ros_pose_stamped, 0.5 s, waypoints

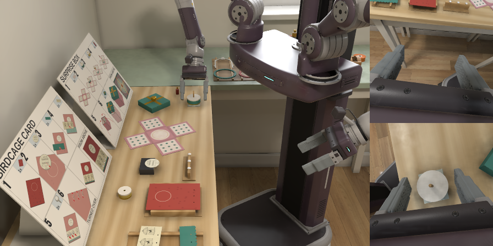R 241 -260 831, 33 49 -81, 83 -56 0, 80. L 254 365 933, 68 -46 -57, -59 -81 -4, 94. Base. Camera 947 994 1592, -40 -75 -52, -88 48 -3
right_pose: {position: {x: 0.2412, y: -0.2601, z: 0.8307}, orientation: {x: -0.841, y: -0.444, z: -0.275, w: 0.145}}
right_gripper: {position: 0.0800}
left_pose: {position: {x: 0.2535, y: 0.3650, z: 0.9328}, orientation: {x: 0.841, y: -0.283, z: 0.444, w: 0.125}}
left_gripper: {position: 0.0940}
base: {forward: 0.0000, left: 0.0000, turn_left: 0.000}

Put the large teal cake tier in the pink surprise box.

right_pose: {position: {x: 0.2408, y: -0.2601, z: 0.8309}, orientation: {x: -0.841, y: -0.444, z: -0.275, w: 0.146}}
right_gripper: {position: 0.0480}
left_pose: {position: {x: 0.2535, y: 0.3648, z: 0.9328}, orientation: {x: 0.841, y: -0.283, z: 0.444, w: 0.125}}
